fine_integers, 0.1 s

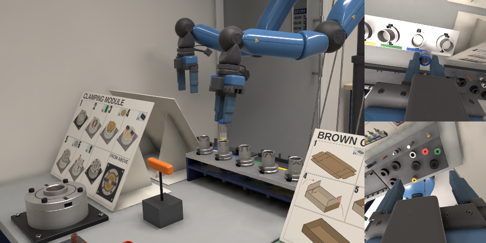R 591 -246 239, 0 0 -100, 0 -100 0, 94. L 668 140 197, 18 5 -98, 21 -98 -1, 24. Base. Camera 1239 1097 427, -41 -89 -21, -90 43 -5
59091,-24560,23950,31416,-1,-5,9400,66843,14043,19704,-30785,-3273,-2902,2364,0,0,0

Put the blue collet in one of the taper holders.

59080,-24567,23954,31415,0,-4,9400,68323,16484,19463,-30833,-3702,-2821,0,0,0,0
